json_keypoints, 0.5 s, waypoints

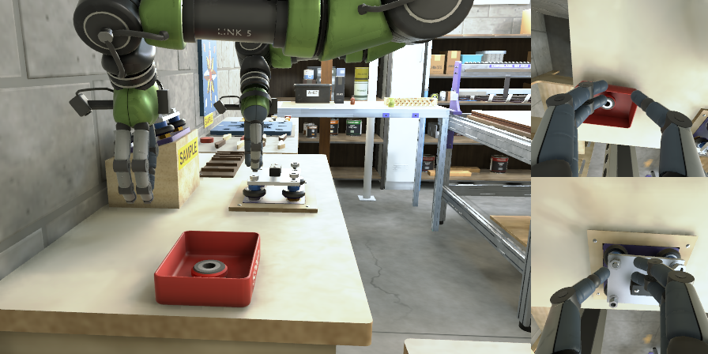R 552 1 91, 2 0 -100, 44 -90 0, 31, tips 0 -22 146, 12 28 147, -12 24 147. L 562 366 126, 0 0 -100, 38 -93 0, 32, tips 0 25 145, 12 -25 146, -12 -25 147. Base. Camera 175 871 291, 36 -90 -24, -93 -37 0
{"right": {"points": [549.7, 0.1, 210.9, 540.5, 23.4, 90.8, 562.9, -22.3, 91.1], "thumb": [0.0, -22.2, 145.7], "index": [11.5, 27.8, 147.4], "middle": [-11.5, 23.7, 147.0]}, "left": {"points": [562.1, 366.5, 246.0, 572.1, 341.8, 126.1, 552.4, 390.4, 125.9], "thumb": [0.0, 24.8, 144.9], "index": [11.5, -24.5, 146.5], "middle": [-11.5, -24.8, 146.5]}, "base": [0.0, 0.0, 0.000]}

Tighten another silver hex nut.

{"right": {"points": [539.8, -33.2, 215.2, 538.0, -26.3, 93.1, 584.4, -22.9, 101.8], "thumb": [0.0, -21.6, 145.6], "index": [11.5, 22.0, 146.5], "middle": [-11.5, 21.6, 146.8]}, "left": {"points": [562.2, 367.2, 245.5, 571.9, 342.5, 125.5, 551.8, 390.9, 125.4], "thumb": [0.0, 24.9, 144.9], "index": [11.5, -25.0, 146.4], "middle": [-11.5, -23.7, 146.5]}, "base": [-0.2, 0.2, 0.000]}
